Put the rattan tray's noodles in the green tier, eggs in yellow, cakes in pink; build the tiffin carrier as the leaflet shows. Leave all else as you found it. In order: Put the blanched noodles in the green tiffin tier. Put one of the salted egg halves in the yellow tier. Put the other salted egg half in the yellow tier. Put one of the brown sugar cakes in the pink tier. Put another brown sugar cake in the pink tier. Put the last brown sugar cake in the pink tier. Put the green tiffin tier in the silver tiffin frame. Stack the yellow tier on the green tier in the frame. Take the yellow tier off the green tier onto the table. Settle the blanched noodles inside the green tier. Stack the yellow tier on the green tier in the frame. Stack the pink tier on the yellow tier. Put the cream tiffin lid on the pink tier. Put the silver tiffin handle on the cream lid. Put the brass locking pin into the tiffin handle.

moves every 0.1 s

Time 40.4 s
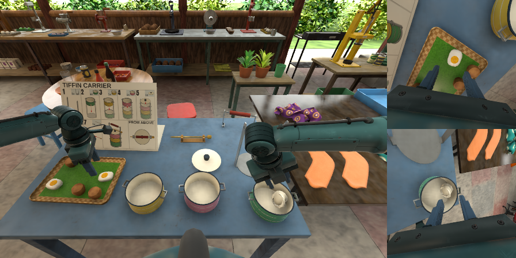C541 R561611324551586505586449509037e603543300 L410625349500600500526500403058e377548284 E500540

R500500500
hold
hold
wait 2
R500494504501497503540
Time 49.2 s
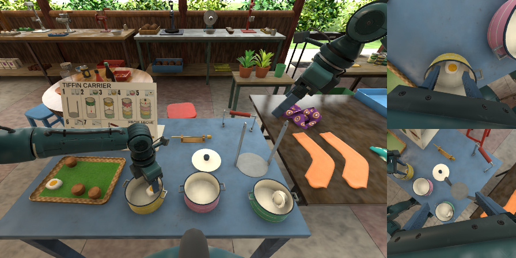C541 R558562353469592524562501578110e618532282 L462628333500600500563500422053e397554302 E500540

L472467502500507500500
L459478503500510500505e471482479
L451488504499511500500
L449495504499512500500
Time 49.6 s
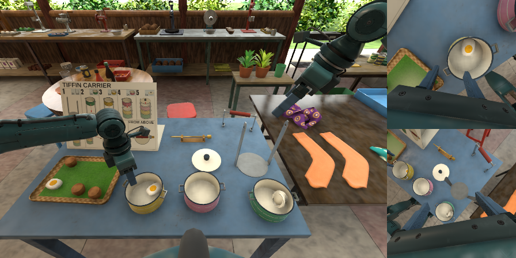C541 R558562353469592524562501578110e618532282 L444619335500600500551500414058e386547294 E500540

L449500503500512500500
L449502503500512500500
L449503504500512500500
L449502504500512500500
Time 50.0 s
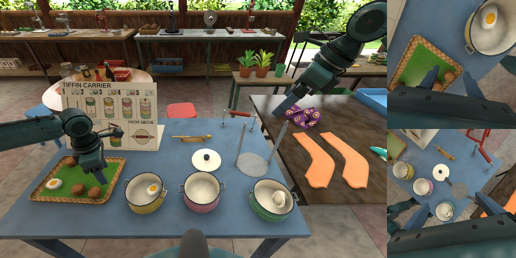C541 R558562353469592524562501578110e618532282 L422620337500600500534500406058e376546282 E500540

L448502503500512500500e486495478
L449502503500513500500
L449502504500513500500
L449503504500512500500
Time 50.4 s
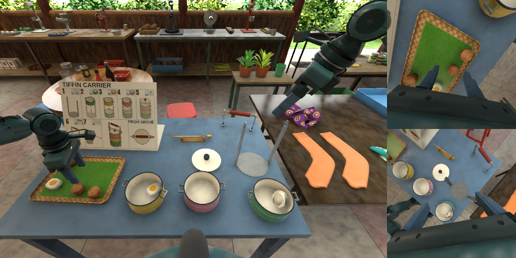C541 R558561353469592524562501578110e618532282 L400620339500600500516500401058e370545273 E500540

L449503504500512500500
L449502504500512500500
L451501504500512500500
L455501503500511500500
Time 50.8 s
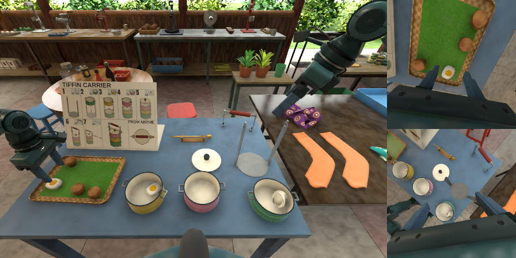C541 R558561353469592524562501578110e618532282 L378621341500600500498500400058e369546269 E500540

L465501502500509500500e500498500
L475501502501506500500
L487500502501503501500
hold
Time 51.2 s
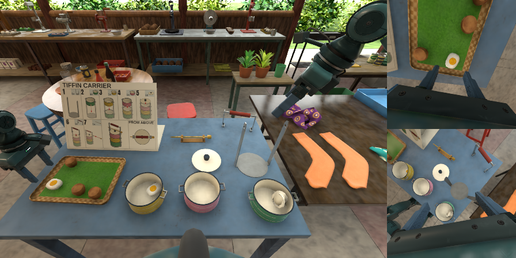C541 R558562353469592524562501578110e618532282 L369622341500600500491500400058e369546269 E500540

hold
hold
hold
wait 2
L500505499500503500500
